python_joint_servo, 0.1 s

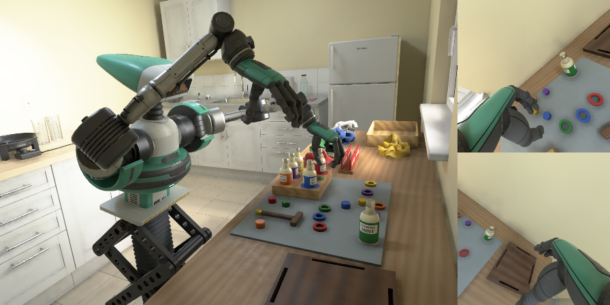R joints 123 38 -69 90 -101 102 -131, 534 -142 380, -1 0 -100, 100 0 -1, 96, tips 15 -12 123, 21 106 124, 4 106 125, -13 107 122, -28 104 102. L joints 106 58 -83 106 69 -74 46, 579 215 170, 1 1 -100, -100 5 -1, 30, tips 15 -24 124, 23 -70 126, 6 -69 125, -10 -40 66, -21 -39 59. Torso joints 205. Base. Camera 788 -793 509, -48 84 -27, 88 47 -8
right.servo_j([2.148, 0.669, -1.207, 1.578, -1.757, 1.784, -2.285])
right.gripper.move(0.096)
right.move_thumb(0.015, -0.012, 0.123)
right.move_index(0.021, 0.106, 0.124)
right.move_middle(0.004, 0.106, 0.125)
right.move_ring(-0.013, 0.107, 0.122)
right.move_little(-0.028, 0.104, 0.102)
left.servo_j([1.851, 1.020, -1.455, 1.852, 1.204, -1.294, 0.809])
left.gripper.move(0.030)
left.move_thumb(0.015, -0.024, 0.124)
left.move_index(0.023, -0.070, 0.126)
left.move_middle(0.006, -0.069, 0.125)
left.move_ring(-0.010, -0.040, 0.066)
left.move_little(-0.021, -0.039, 0.059)
torso.move(0.205)
base.move(0.000, 0.000, 0.000)

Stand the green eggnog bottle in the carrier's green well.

right.servo_j([2.143, 0.671, -1.207, 1.580, -1.757, 1.781, -2.285])
left.servo_j([1.857, 0.834, -1.484, 1.673, 1.197, -1.262, 0.799])
left.move_index(0.024, -0.070, 0.125)
left.move_ring(-0.010, -0.040, 0.065)
left.move_little(-0.021, -0.040, 0.059)
torso.move(0.206)
